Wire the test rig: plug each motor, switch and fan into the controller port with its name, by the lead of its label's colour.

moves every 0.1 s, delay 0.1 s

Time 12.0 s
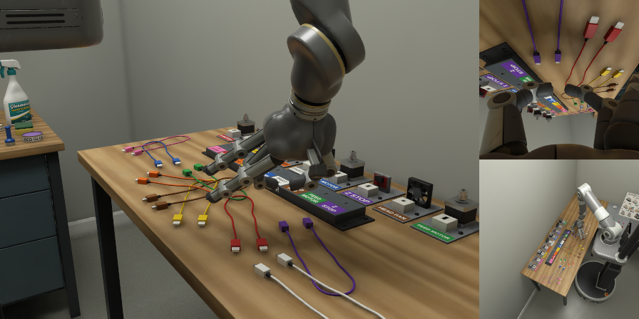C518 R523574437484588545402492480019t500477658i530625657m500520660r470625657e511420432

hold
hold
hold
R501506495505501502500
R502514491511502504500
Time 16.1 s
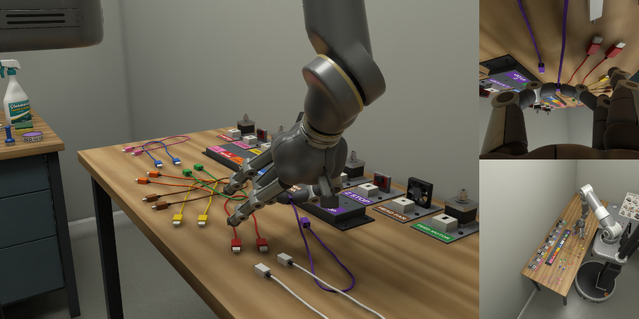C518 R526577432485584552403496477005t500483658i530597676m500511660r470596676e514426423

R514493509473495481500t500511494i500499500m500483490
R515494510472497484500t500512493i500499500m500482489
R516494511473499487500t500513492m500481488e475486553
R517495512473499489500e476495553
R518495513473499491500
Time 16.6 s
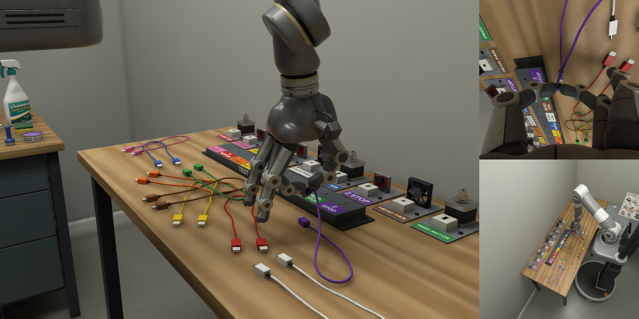C518 R535573436515599502408514465005t500483659i530595676m500511660r470595676e498411455

R519495515473500493500e484509542
R521496516474500494500e489515537
R519497516474499496500e491524539
R521499517473498497500e494532539
R522501518473498498500e496541538
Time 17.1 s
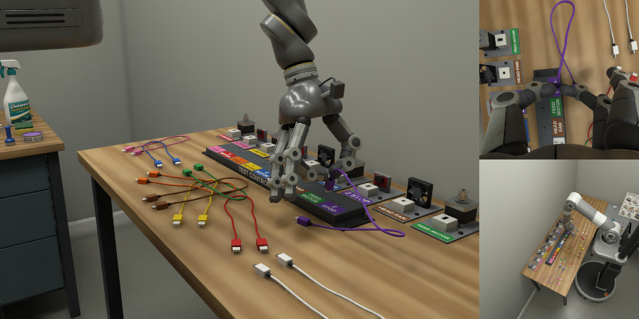C518 R545571442525589461410507458005t500483659i530595676m500511660r470595676e493417471

R519505517477498499500
R515507513482498499500
R509507508489499499500
R505507505494499498500
Rt500512493i500499501m500482490r500499500
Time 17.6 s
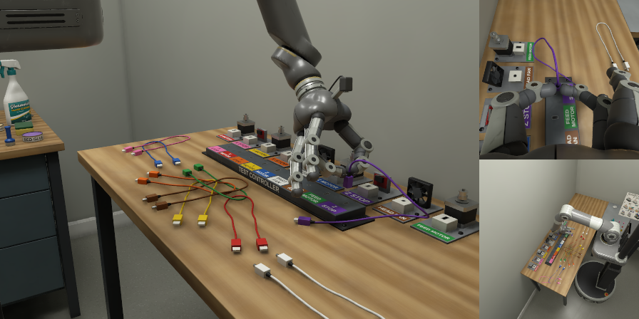C518 R553573449528568433411493455005t500483659i530595676m500511660r470595676e492436486

Rt500509495i500498501m500487493r500498501
R501500500t500507496m500490495
Ri500499500
Rr500501500
Ri500501500
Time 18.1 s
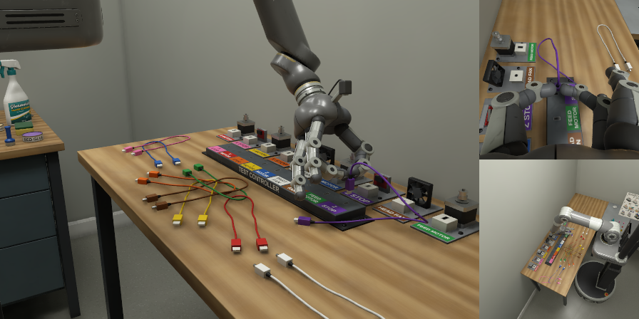C518 R554574449530566431411493455005t500483659i530593677m500511661r470593677e491439487

hold
hold
R498505502
R497510504
R498510504
R499508503
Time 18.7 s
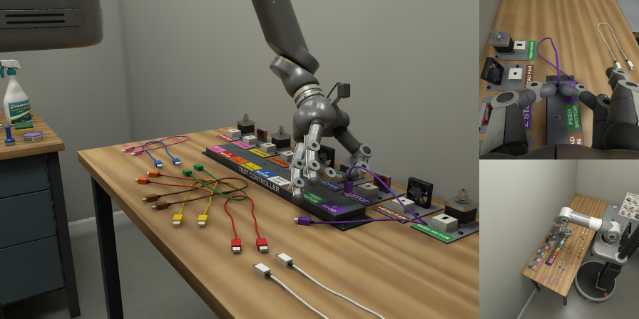C518 R554576450530566432411493454005t500483659i530594677m500511661r470595677e491441488

R500505501
R500504500
R500503500
R500502500
R500501500
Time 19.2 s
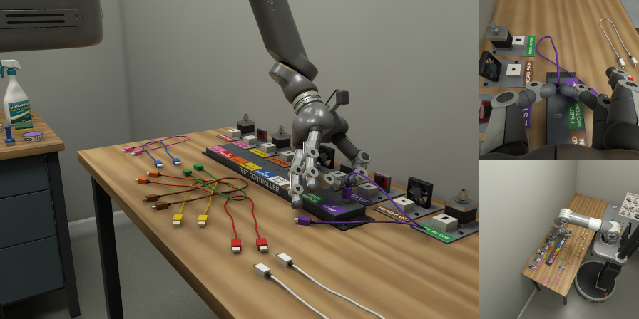C518 R553579451530566431411493455005t500483659i530594677m500511661r470595677e492443489

R500501500
hold
R500501499
R500502499
Rm500489494
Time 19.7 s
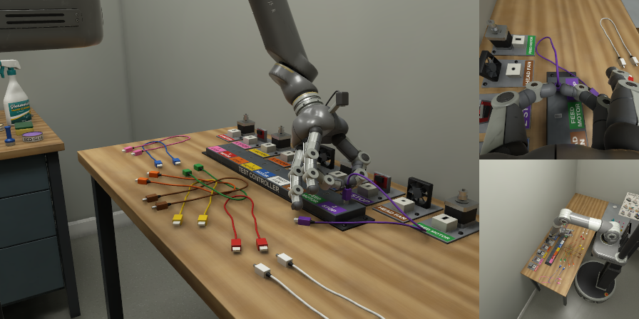C518 R553579451530566432411493454005t500483659i530594677m500511661r470595677e492444489

R500502500t500509495m500487493
R500502499t500510494m500486491
R500502499t500511494m500484490
Rt500512493m500482489
Rt500513492m500480487
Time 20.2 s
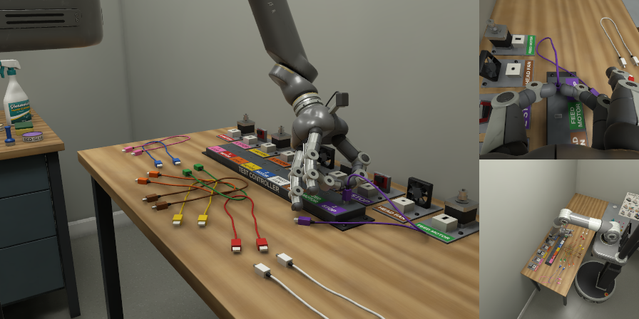C518 R553580451530566432411493454005t500483658i530594677m500511661r470595677e492444489

hold
Rt500516490i500502499m500476484r500501499
R499502499501497498500t500523484i500503498m500466473r500503498
R499503498502495497500t500527480i500502499m500462466r500502499
R499505497m500461466r500500499
R499507497500499499500t500528479i500499500r500499501
